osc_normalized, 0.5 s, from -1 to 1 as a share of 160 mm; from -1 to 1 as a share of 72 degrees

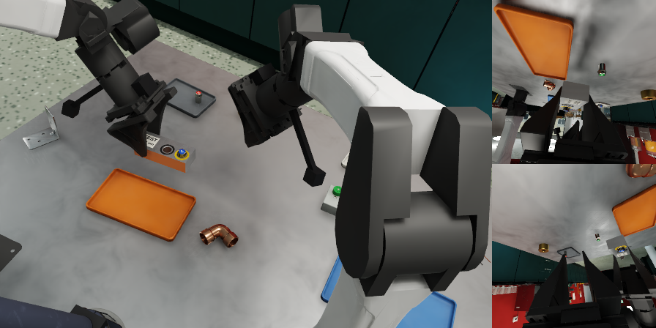R 381 -76 129, 27 53 -81, -91 42 -3, 30. L 318 104 85, 1 -61 -79, 100 2 0, 40. Camera -124 -208 624, 65 19 -73, 38 -92 11

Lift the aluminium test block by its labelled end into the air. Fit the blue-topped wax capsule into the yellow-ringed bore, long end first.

[-0.001, -0.082, -0.001, -0.014, -0.002, -0.050, 0.21, -0.420, 0.058, -0.175, 0.009, 0.002, 0.010, 0.22]
